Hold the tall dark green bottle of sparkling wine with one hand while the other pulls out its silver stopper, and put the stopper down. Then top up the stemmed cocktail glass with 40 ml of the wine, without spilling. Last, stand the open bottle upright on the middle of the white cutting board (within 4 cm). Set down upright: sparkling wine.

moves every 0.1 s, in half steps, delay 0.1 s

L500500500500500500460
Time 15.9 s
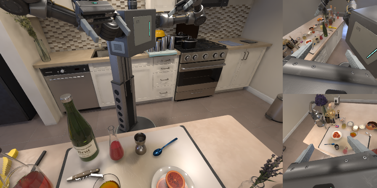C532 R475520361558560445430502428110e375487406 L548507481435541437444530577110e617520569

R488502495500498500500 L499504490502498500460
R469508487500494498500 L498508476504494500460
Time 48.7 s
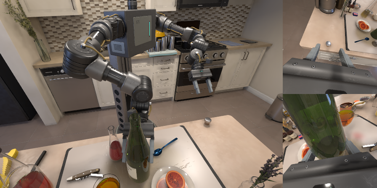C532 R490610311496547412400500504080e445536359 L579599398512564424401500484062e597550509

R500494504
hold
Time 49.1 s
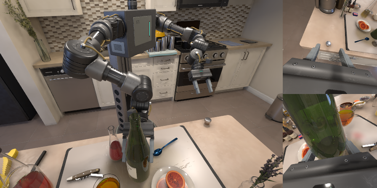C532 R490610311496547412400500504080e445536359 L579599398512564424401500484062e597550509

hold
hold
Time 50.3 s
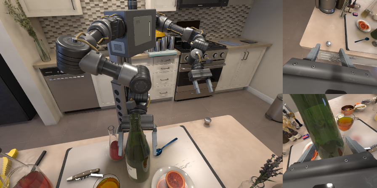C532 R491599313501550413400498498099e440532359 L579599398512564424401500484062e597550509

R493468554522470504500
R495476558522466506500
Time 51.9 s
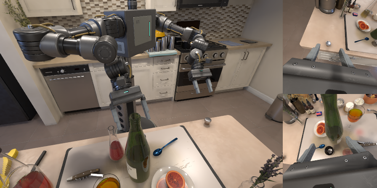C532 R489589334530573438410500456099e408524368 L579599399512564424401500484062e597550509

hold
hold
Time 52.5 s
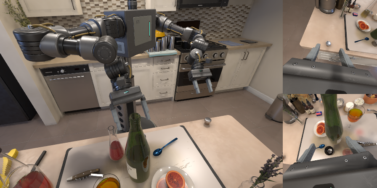C532 R489589334530573438410499456099e408524368 L579599399512564424401500484062e597550509

hold
hold
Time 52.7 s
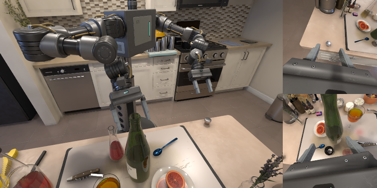C532 R489589334530573438410500456099e408524368 L579599398512564424401500484062e597550509

hold
hold
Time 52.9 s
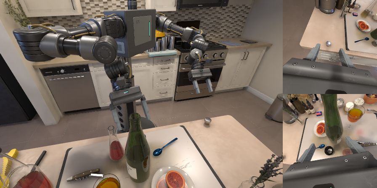C532 R489589334530573438410500456099e408524368 L579599399512564424401500484062e597550509

hold
hold
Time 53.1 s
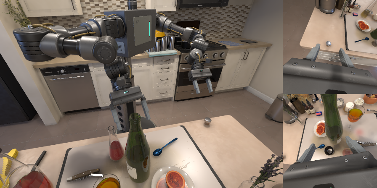C532 R489589334530573438410500456099e408524368 L579599399512564424401500484062e597550509

hold
hold
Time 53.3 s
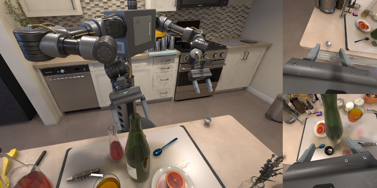C532 R489589334530573438410500456099e408524368 L579599399512564424401500484062e597550509

done
